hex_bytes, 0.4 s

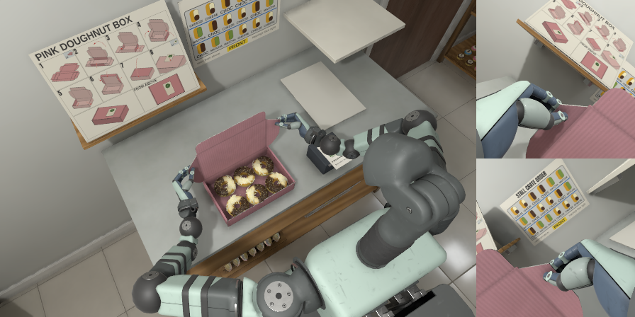R 78 979 715, -100 3 2, 2 0 100, 0, tips 12 32 104, 17 42 105, 4 43 105, -11 44 103. L -223 978 530, 43 2 90, 90 1 -43, 0, tips 13 -35 104, 18 -45 105, 3 -45 105, -11 -45 103. Base. Camera 1987, -6 86 50, 100 7 0

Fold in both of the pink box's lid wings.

7F36CC7F64B080980BFFF8008008008008008007FD7FC80C8067F47F77E69347F8B567EE7F2FFF800800800800800800800800800800800800800800800
